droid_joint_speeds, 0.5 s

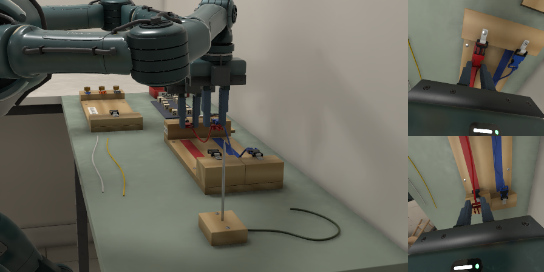R joints 92 38 -84 98 -87 97 -29, 470 -156 927, 0 1 -100, 100 -2 0, 21. L joints 93 21 -95 90 93 -86 158, 472 49 870, 0 0 -100, 100 -1 0, 20. Torso joints 309. Base. Camera 121 -1278 1222, 27 92 -27, 96 -28 2

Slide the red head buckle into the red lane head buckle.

[0.00, 0.00, 0.00, 0.00, 0.00, 0.00, 0.00, 1.00, 0.00, 0.10, 0.00, 0.06, -0.01, -0.01, -0.03, 1.00, 0.000, 0.000, 0.000, -0.002]
